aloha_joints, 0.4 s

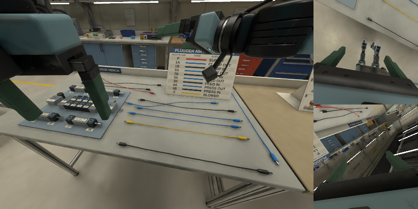R joints 167 44 -118 118 39 -20 -72, 567 -61 373, 72 67 -16, -59 72 38, 110. L joints 156 38 -80 116 131 -104 86, 337 143 309, 0 0 -100, 0 -100 0, 110. Torso joints 369. Base. Head -1 41. Camera 212 -1 429, 76 -1 -65, -1 -100 0
[2.728, 0.663, -1.394, 2.020, 2.294, -1.820, 1.500, 1.00, 2.912, 0.769, -2.053, 2.055, 0.687, -0.353, -1.251, 1.00, 0.369, 0.000, 0.000, 0.000, -0.014, 0.711]

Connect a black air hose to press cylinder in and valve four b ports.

[2.728, 0.663, -1.394, 2.020, 2.294, -1.820, 1.500, 1.00, 2.865, 0.751, -2.014, 2.047, 0.984, -0.795, -1.001, 1.00, 0.369, 0.000, 0.000, 0.000, -0.014, 0.711]
